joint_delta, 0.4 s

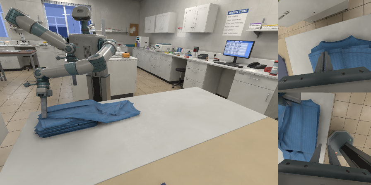R joints 115 1 -114 121 -78 59 -14, 397 66 202, 0 0 -100, -82 -58 0, 28. L joints 81 14 -99 90 -125 86 26, 698 46 87, 40 19 -90, -73 -54 -43, 4. Torso joints 749. Base. Camera 1290 721 555, -91 -15 -38, -18 98 4

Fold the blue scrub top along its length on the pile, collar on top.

L501497501507502507509526 B500500500
